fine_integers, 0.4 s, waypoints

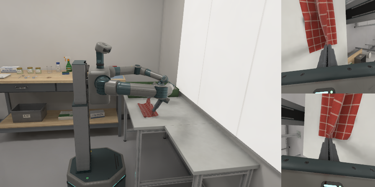R 525 -101 849, -49 7 -87, 87 0 -49, 2. L 558 206 860, -64 -7 -77, -77 1 64, 2. Base. Camera 43 -1658 1536, 21 93 -31, 98 -21 4
52533,-10061,84895,-19299,-18845,4277,183,55791,20580,86019,18152,-17832,-5838,167,0,0,0

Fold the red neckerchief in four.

54342,-10063,82638,-18981,-18472,4883,0,57701,20581,82886,17789,-17457,-6287,0,6,10,-2
